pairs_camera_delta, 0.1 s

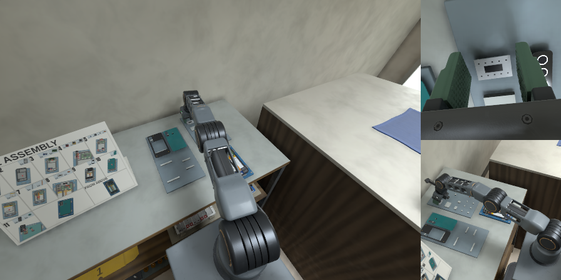R -124 -127 1009, -16 42 89, 88 -35 32, 49. Base. Head -29 47. Camera 691, 0 -68 -73

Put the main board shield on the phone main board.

position x=-2 y=+3 z=+7 rotation rx=+0.2 ry=-0.1 rz=+0.0 | base forward=+0 left=+0 turn_left=+0.0
